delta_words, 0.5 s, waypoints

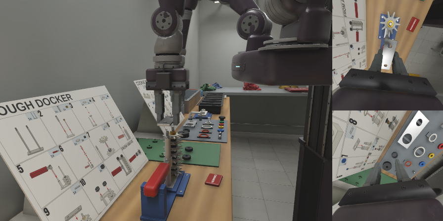R 53 159 1075, -1 100 1, 89 0 46, 41. L 3 128 536, -1 100 -1, 97 0 -26, 29. Base. Camera 326, 0 19 98, 100 2 0

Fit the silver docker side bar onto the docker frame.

R near 1 tipnear 1 L right 3 down 20 away 26 tipaway 1 close 10 B500500500
